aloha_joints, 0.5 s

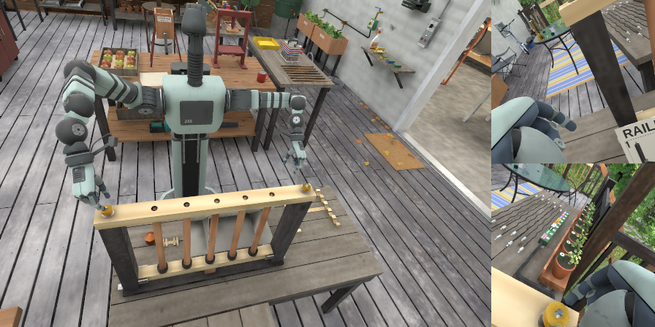R joints 147 39 32 76 40 -30 -28, 613 -318 1186, 6 33 -94, 99 -17 0, 19, tips 13 17 105, 12 59 105, 5 37 53, -8 36 47. L joints 123 98 83 130 75 7 -32, 408 374 1042, 13 -32 -94, -94 -34 -1, 37, tips 13 -6 105, 13 -74 105, 5 -36 62, -8 -34 55. Torso joints 746. Base. Camera 1132 -148 1814, -67 29 -68, 26 95 15
[2.154, 1.718, 1.446, 2.269, 1.318, 0.119, -0.558, 0.46, 0.013, -0.006, 0.105, 0.013, -0.074, 0.105, 0.005, -0.036, 0.062, -0.008, -0.034, 0.055, 2.572, 0.687, 0.561, 1.321, 0.690, -0.526, -0.494, 0.23, 0.013, 0.017, 0.105, 0.012, 0.059, 0.105, 0.005, 0.037, 0.053, -0.008, 0.036, 0.047, 0.746, 0.000, 0.000, 0.000]

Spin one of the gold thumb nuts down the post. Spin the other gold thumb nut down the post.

[2.356, 1.146, 1.250, 1.822, 1.355, 0.032, -0.592, 0.46, 0.013, -0.006, 0.105, 0.013, -0.074, 0.105, 0.005, -0.036, 0.062, -0.008, -0.034, 0.055, 2.647, 0.601, 0.479, 1.319, 0.693, -0.617, -0.743, 0.46, 0.013, 0.006, 0.104, 0.012, 0.074, 0.105, 0.005, 0.037, 0.061, -0.008, 0.034, 0.055, 0.746, 0.000, 0.000, 0.000]
